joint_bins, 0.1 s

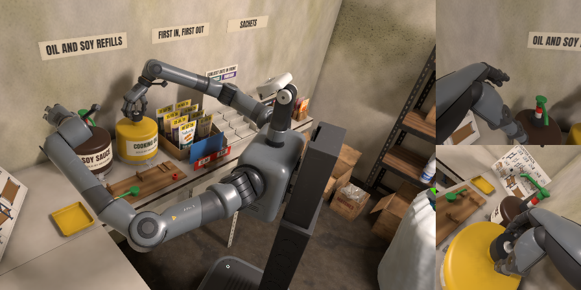R joints 85 41 -53 64 103 -76 -31, 695 -64 225, 1 0 -100, 32 95 1, 50, tips 17 11 124, 26 77 125, 6 77 125, -14 42 57. L joints 47 73 -17 79 -79 47 -157, 688 276 365, 37 -67 -65, -92 -17 -35, 96, tips 17 13 122, 29 -106 123, 6 -107 125, -18 -107 121. Torso joints 572. Base. Camera -117 908 957, 31 -76 -57, -89 -45 11

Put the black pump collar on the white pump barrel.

126 128 128 129 127 129 128 93 128 128 128 128 128 128 128 128 128 128 128 128 128 128 128 128 128 128 128 255 128 128 128 128 128 128 128 128 128 128 128 128 128 128 128 128
